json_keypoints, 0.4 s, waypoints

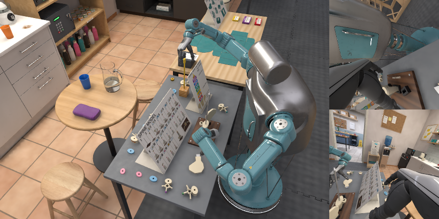R 485 -308 1115, -20 42 -88, 82 57 9, 53, tips 15 0 124, 15 93 125, 6 44 74. L 384 60 857, 21 -55 -81, 94 34 2, 72, tips 15 12 123, 15 -105 124, 6 -44 74. Base. Camera 587 955 1988, 3 -70 -71, -100 0 -4
{"right": {"points": [509.0, -358.9, 1221.3, 454.9, -329.0, 1112.2, 514.7, -287.1, 1118.6], "thumb": [15.0, 0.3, 124.3], "index": [15.0, 93.4, 125.4], "middle": [6.1, 43.8, 74.0]}, "left": {"points": [358.1, 125.7, 953.6, 427.0, 75.3, 857.5, 340.6, 43.8, 856.1], "thumb": [15.0, 12.5, 122.9], "index": [14.9, -105.5, 123.7], "middle": [6.2, -43.5, 74.3]}, "base": [0.0, 0.0, 0.000]}

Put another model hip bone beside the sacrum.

{"right": {"points": [509.4, -359.6, 1221.0, 455.0, -329.7, 1111.9, 515.0, -287.6, 1118.3], "thumb": [15.2, -0.4, 124.3], "index": [15.1, 93.6, 125.3], "middle": [6.2, 43.7, 73.6]}, "left": {"points": [358.0, 125.2, 953.6, 427.0, 74.9, 857.5, 340.4, 43.4, 856.1], "thumb": [15.0, 12.7, 123.1], "index": [14.9, -105.6, 123.7], "middle": [6.2, -43.5, 74.4]}, "base": [69.0, 86.8, -0.079]}
